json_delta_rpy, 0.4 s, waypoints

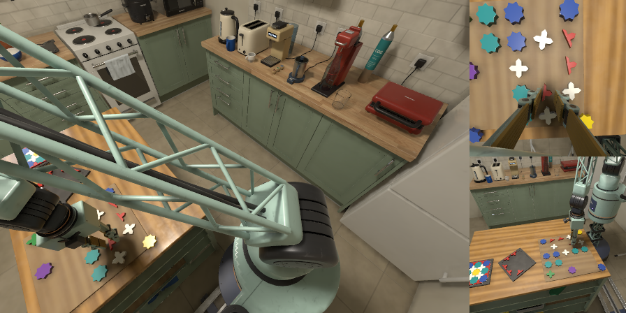R 480 412 55, 1 0 -100, -19 -98 0, 36. Base. Camera 34 161 821, 43 -40 -81, -68 -73 0

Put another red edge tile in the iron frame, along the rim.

{"arm": {"position": {"x": -0.2, "y": -0.1, "z": -14.4}, "rotation": {"roll": 0.0, "pitch": 0.1, "yaw": 0.1}}, "base": {"forward": 0.0, "left": 0.1, "turn_left": 0.0}}
